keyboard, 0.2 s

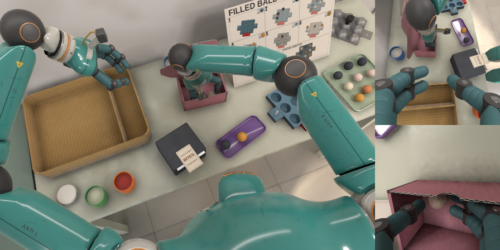R 40 840 483, 35 93 5, -91 36 -22, 33, tips 0 -26 145, 12 25 146, -12 24 147. L -184 575 390, 55 82 14, 24 1 -97, 25, tips 0 22 145, 12 -20 146, -12 -20 146. Base. Camera 885, -4 92 40, 100 4 0

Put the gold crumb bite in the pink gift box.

R> a5 r27
